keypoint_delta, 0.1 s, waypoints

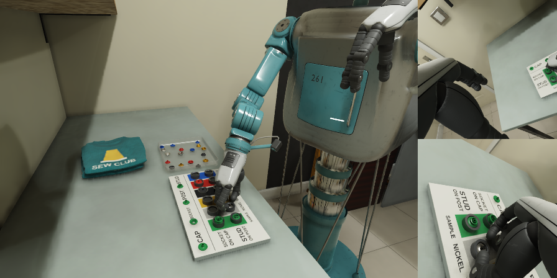R 51 407 506, -2 100 -3, -54 -3 -84, 11, tips 17 28 107, 18 65 108, 7 43 73. L 272 80 435, 0 100 0, 83 0 56, 96, tips 15 12 123, 21 -106 124, 4 -106 125. Base. Camera 429, 0 41 91, 100 0 0

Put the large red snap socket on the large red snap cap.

R500500500503500504497500496t500500500i500502500m499500502 L500500499 B500500500
